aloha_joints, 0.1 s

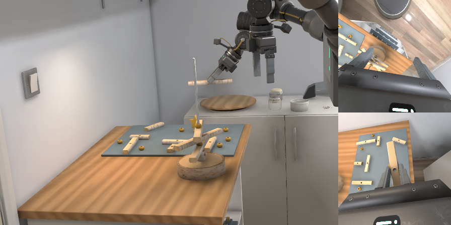R joints 115 47 -113 129 -62 -33 -20, 570 -271 216, 70 8 -71, 12 -99 0, 24. L joints 146 42 -109 139 -71 42 -153, 341 259 322, 0 0 -100, -34 94 0, 110. Torso joints 743. Base. Camera 299 1809 611, 21 -95 -24, -98 -19 -8
[2.555, 0.742, -1.901, 2.431, -1.243, 0.728, -2.670, 1.00, 2.007, 0.829, -1.967, 2.253, -1.084, -0.568, -0.352, 0.22, 0.743, 0.000, 0.000, 0.000]

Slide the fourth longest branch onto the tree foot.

[2.553, 0.742, -1.901, 2.435, -1.241, 0.724, -2.666, 1.00, 2.128, 0.878, -1.922, 2.230, -1.078, -0.383, -0.471, 0.00, 0.745, 0.000, 0.000, 0.000]
